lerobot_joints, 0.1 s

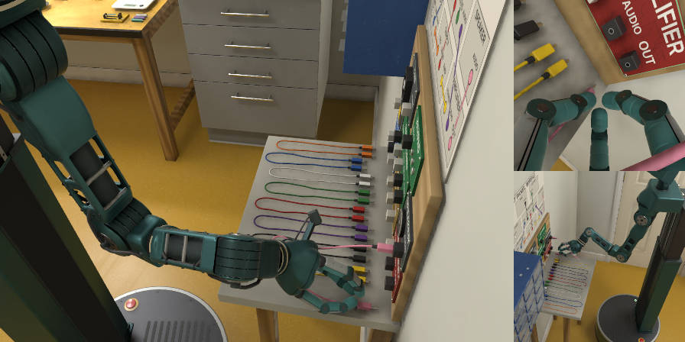R joints 28 7 105 42 -89 33, 559 -131 44, 83 -16 -53, 9 -90 42, 9, tips 0 -13 152, 11 6 153, -11 6 153. Torso joints 649. Camera 447 -539 746, -6 72 -69, 100 3 -6
{"j1.pos": 28.1, "j2.pos": 7.2, "j3.pos": 105.1, "j4.pos": 42.3, "j5.pos": -89.0, "j6.pos": 33.2, "grip.pos": 6, "thumb_x.pos": 0.0, "thumb_y.pos": -13.0, "thumb_z.pos": 152.5, "index_x.pos": 10.7, "index_y.pos": 6.2, "index_z.pos": 152.8, "middle_x.pos": -10.8, "middle_y.pos": 6.2, "middle_z.pos": 152.7, "t1.pos": 648.9}

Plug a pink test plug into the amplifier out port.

{"j1.pos": 27.3, "j2.pos": 9.2, "j3.pos": 101.5, "j4.pos": 42.0, "j5.pos": -87.3, "j6.pos": 32.7, "grip.pos": 13, "thumb_x.pos": 0.0, "thumb_y.pos": -18.3, "thumb_z.pos": 152.5, "index_x.pos": 16.1, "index_y.pos": 8.9, "index_z.pos": 152.7, "middle_x.pos": -16.2, "middle_y.pos": 8.9, "middle_z.pos": 152.6, "t1.pos": 648.9}
